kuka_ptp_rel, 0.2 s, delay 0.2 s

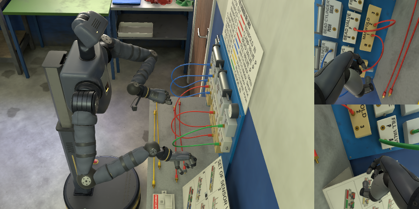R joints 0 39 -5 120 11 -52 -9, 546 -343 959, 49 -41 -77, 83 48 28, 10, tips 17 29 106, 17 65 108, 7 43 74, -10 40 66, -21 39 60. L joints 57 29 -97 135 -10 -112 56, 426 97 977, 47 45 -76, -86 42 -28, 11, tips 18 -29 106, 18 -65 108, 6 -44 74, -10 -40 66, -21 -39 59. Torso joints 758. Base. Camera 407 -1213 2197, -2 73 -68, 100 4 1

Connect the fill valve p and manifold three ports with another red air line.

R: PTP_REL {A1 0.11, A2 -4.61, A3 -2.22, A4 -0.82, A5 -7.98, A6 -4.69, A7 1.86}
R: GRIP(10.2)
L: PTP_REL {A1 -1.88, A2 5.18, A3 0.47, A4 -1.87, A5 1.46, A6 2.46, A7 1.63}
L: GRIP(10.4)
